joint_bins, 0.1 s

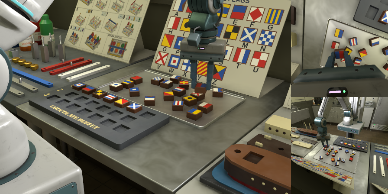R joints 2 43 3 91 -3 46 -26, 627 4 75, 1 0 -100, -48 88 -1, 29. Torso joints 527. Camera -62 -542 423, 61 68 -41, 74 -67 -2

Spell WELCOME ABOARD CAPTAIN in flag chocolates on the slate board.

132 120 136 144 121 121 104 0 128
